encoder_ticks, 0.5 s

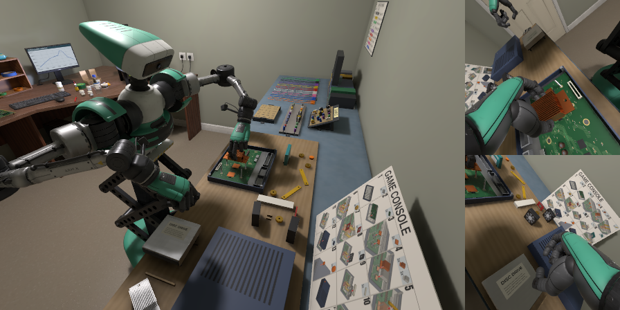R joints 102 104 -81 133 95 -62 4, 400 -325 164, 0 0 -100, 91 42 0, 14, tips 18 27 106, 17 68 107, 6 43 74, -10 40 66, -21 39 60. L joints 109 57 -102 115 116 -54 -41, 424 88 95, -1 1 -100, 0 100 1, 45, tips 15 -16 124, 23 -76 125, 6 -76 125, -10 -42 56, -22 -42 51. Torso joints 206. Base. Camera 698 -702 644, -29 78 -55, 94 34 -1
3212,3237,1131,3557,3129,1338,2097,14,18,27,106,17,68,107,6,43,74,-10,40,66,-21,39,60,3285,2699,889,3361,3368,1428,1580,45,15,-16,124,23,-76,125,6,-76,125,-10,-42,56,-22,-42,51,206,0,0,2048

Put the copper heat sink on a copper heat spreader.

3212,3237,1131,3557,3129,1338,2097,14,18,27,106,17,67,107,6,43,75,-10,41,66,-20,39,60,3274,2699,886,3362,3358,1438,1579,30,16,-36,120,23,-66,123,6,-66,122,-10,-42,56,-21,-42,51,206,0,0,2048
